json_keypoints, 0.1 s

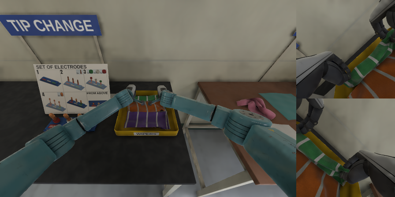R 690 -80 55, 39 0 -92, 92 0 39, 0, tips 16 40 123, 21 53 125, 4 54 124. L 680 95 68, 39 0 -92, -92 0 -39, 0, tips 15 -41 123, 21 -55 125, 4 -55 124. Base. Head 0 43. Camera 156 0 535, 73 0 -68, 0 -100 0
{"right": {"points": [643.2, -79.7, 165.2, 680.7, -79.9, 50.8, 699.2, -80.0, 58.6], "thumb": [15.7, 40.5, 123.0], "index": [20.8, 53.4, 124.9], "middle": [3.7, 53.7, 123.8]}, "left": {"points": [633.4, 95.2, 178.5, 671.2, 95.2, 64.2, 689.6, 95.1, 72.0], "thumb": [15.1, -41.2, 122.5], "index": [20.7, -55.4, 124.8], "middle": [4.4, -54.9, 124.1]}, "base": [0.0, 0.0, 0.000], "head": [-0.001, 0.751]}

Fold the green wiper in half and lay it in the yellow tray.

{"right": {"points": [626.4, -79.6, 157.3, 663.7, -79.9, 42.8, 682.1, -79.9, 50.6], "thumb": [16.8, 49.3, 119.9], "index": [20.5, 47.4, 122.4], "middle": [3.9, 52.8, 123.3]}, "left": {"points": [612.6, 95.2, 165.6, 650.0, 95.2, 51.1, 668.8, 95.2, 59.1], "thumb": [16.2, -48.4, 119.8], "index": [20.3, -49.2, 122.6], "middle": [4.5, -53.3, 123.4]}, "base": [-0.2, 0.0, 0.000]}
